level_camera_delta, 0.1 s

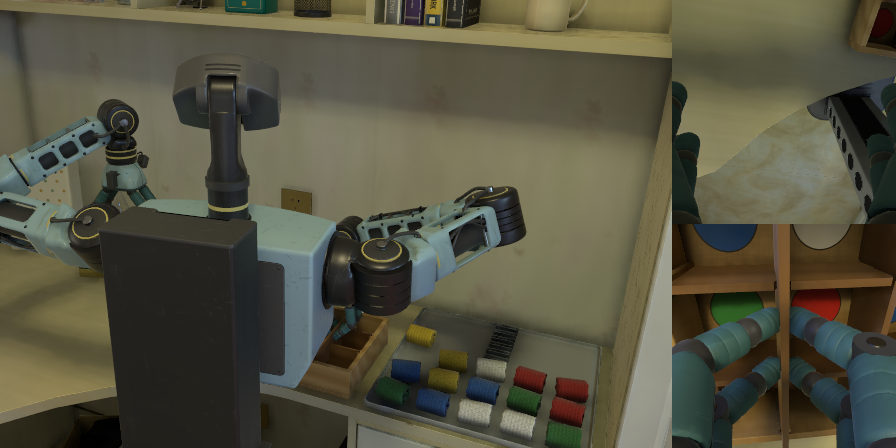R 20 729 1236, -9 100 4, -91 -10 39, 0, tips 19 -7 130, 19 7 131, -19 7 130, -19 -7 131. L -417 519 1284, 0 100 0, 97 0 -26, 112, tips 19 66 131, 19 -66 131, -19 -66 131, -19 66 131. Base. Camera 808, 1 37 93, 100 -3 0

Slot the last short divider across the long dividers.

R500520500500500500500t500522486i500463471m500464470r500536472 L500500500500500500500 B500500500
